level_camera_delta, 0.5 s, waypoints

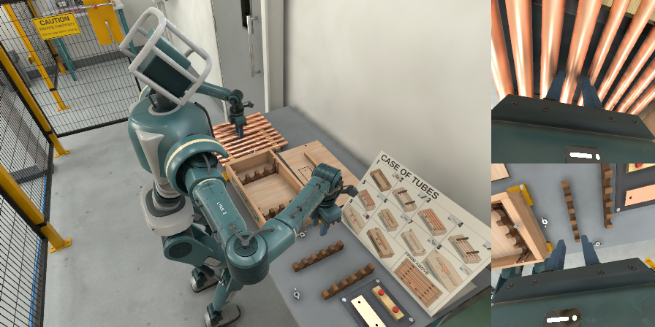R 162 757 555, -1 100 0, 43 0 -90, 31. L -104 900 1271, -1 100 2, 42 2 -91, 34. Base. Camera 941, -5 66 75, 100 8 0

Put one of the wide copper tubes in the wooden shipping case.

R500500500 L500506500500500500484 B500500500
